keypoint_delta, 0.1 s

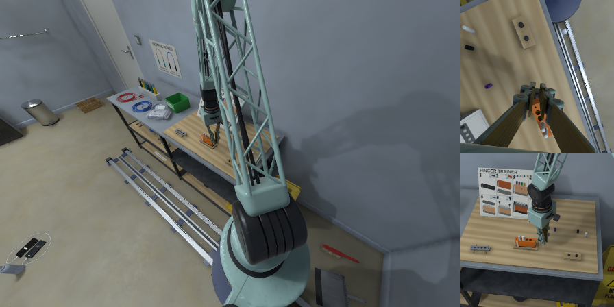R -103 725 750, 1 100 -2, -92 0 -39, 10. Base. Camera 860, 0 75 66, 100 0 0

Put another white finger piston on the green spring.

R475496537485499504510499503 B500500500
